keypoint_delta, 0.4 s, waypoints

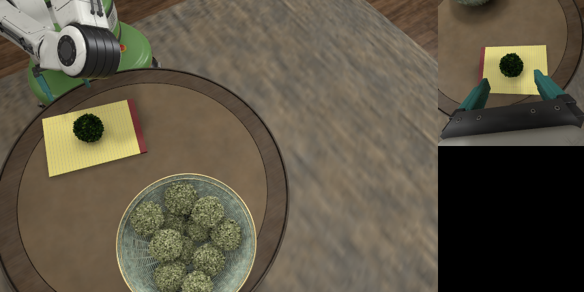R -374 807 571, 27 82 -50, -88 0 -48, 94. Camera 980, 6 89 45, 100 -7 0

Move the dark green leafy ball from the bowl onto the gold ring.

done
